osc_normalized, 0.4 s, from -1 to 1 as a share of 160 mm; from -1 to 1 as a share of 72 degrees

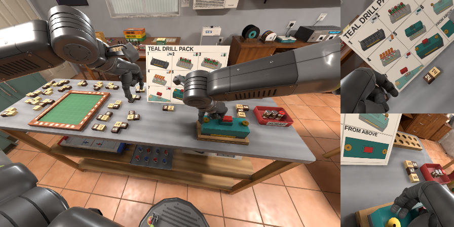R 465 -7 58, 0 1 -100, 80 -60 -1, 36, tips 15 21 124, 24 73 125, 6 72 125, -10 40 66, -22 40 58. L 420 262 171, 0 0 -100, -100 0 0, 39, tips 15 -9 124, 15 -83 125, 7 -43 74, -10 -40 66, -22 -39 60. Base. Head 18 40. Camera 133 28 418, 64 24 -73, 31 -95 -4

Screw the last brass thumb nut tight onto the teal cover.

[-0.004, -0.004, 0.104, 0.000, 0.000, 0.000, 0.24, 0.000, 0.000, 0.000, 0.000, 0.000, 0.000, 0.000, 0.000, 0.000, 0.000, 0.000, 0.000, 0.000, 0.000, 0.000, 0.000, 0.000, 0.000, 0.000, 0.000, 0.000, 0.18, 0.000, 0.000, 0.000, 0.000, 0.000, 0.000, 0.000, 0.000, 0.000, 0.000, 0.000, 0.000, 0.000, 0.000, 0.000, 0.000, 0.000, 0.000, 0.000, 0.000]
